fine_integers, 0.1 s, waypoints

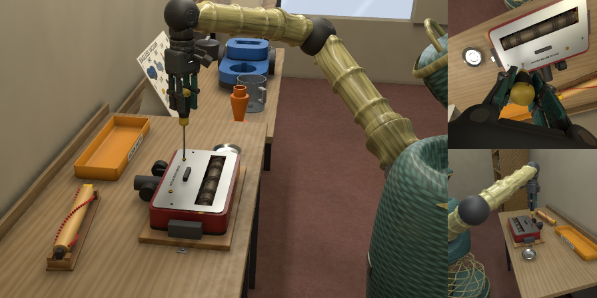R 679 -287 206, 0 1 -100, 62 79 0, 31. Camera 432 1051 744, 9 -89 -44, -99 -11 2
67875,-28732,20592,-10200,-29662,-63,3061

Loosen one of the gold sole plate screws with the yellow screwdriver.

68070,-28829,20160,-278,-31415,-97,2107
